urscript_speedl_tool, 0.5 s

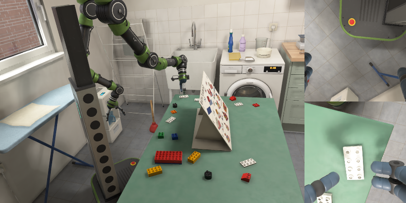R 156 714 1529, 0 100 -7, -1 7 100, 42, tips 0 -30 130, 12 29 131, -12 29 130. L -401 906 1618, 3 100 1, -89 4 -46, 126, tips 0 75 145, 12 -74 147, -12 -74 147. Base. Camera 1627, -5 44 89, 99 11 0

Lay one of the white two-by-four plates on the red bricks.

speedl(in_tool([0.001, -0.001, 0.008, 0.01, 0.00, 0.00]), a=5) # right
rq_move(170) # right
set_thumb([0.000, 0.000, 0.000]) # right
set_index([0.000, 0.000, 0.000]) # right
set_middle([0.000, 0.000, 0.000]) # right
speedl(in_tool([0.000, 0.000, 0.000, 0.00, 0.00, 0.00]), a=5) # left
rq_move(0) # left
set_thumb([0.000, 0.000, 0.000]) # left
set_index([0.000, 0.000, 0.000]) # left
set_middle([0.000, 0.000, 0.000]) # left
set_base([0.000, 0.000, 0.000])
